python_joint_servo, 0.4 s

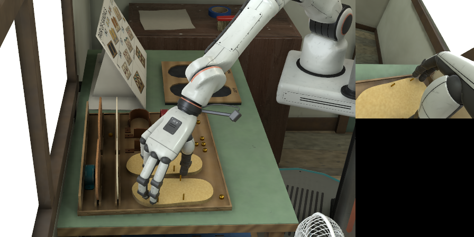R joints -66 50 68 -14 29 -6, 388 746 47, 8 -3 -100, 37 93 0, 115, tips 21 -1 177, 34 135 178, 8 135 178, -14 57 92, -30 56 83. Torso joints 531. Base. Camera 86 1765 923, 23 -81 -54, -96 -29 4
arm.servo_j([-1.151, 0.877, 1.180, -0.239, 0.500, -0.107])
arm.gripper.move(0.115)
arm.move_thumb(0.021, -0.001, 0.177)
arm.move_index(0.034, 0.135, 0.178)
arm.move_middle(0.008, 0.135, 0.178)
arm.move_ring(-0.014, 0.057, 0.092)
arm.move_little(-0.030, 0.056, 0.083)
torso.move(0.531)
base.move(0.000, 0.000, 0.000)

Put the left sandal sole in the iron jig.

arm.servo_j([-1.151, 0.885, 1.185, -0.239, 0.482, -0.096])
arm.gripper.move(0.114)
arm.move_index(0.034, 0.134, 0.178)
arm.move_middle(0.008, 0.134, 0.178)
arm.move_ring(-0.014, 0.057, 0.094)
arm.move_little(-0.029, 0.055, 0.085)
